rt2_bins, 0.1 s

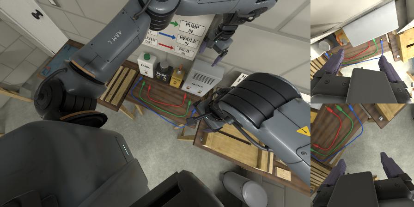R 392 11 421, 0 0 -100, 0 -100 0, 94. L 646 246 421, 0 0 -100, 0 -100 0, 94. Base. Camera 187 44 870, 16 27 -95, 85 -52 0

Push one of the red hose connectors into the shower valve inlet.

0 128 128 128 128 128 128 0 128 128 128 128 128 128 0 137 111 137
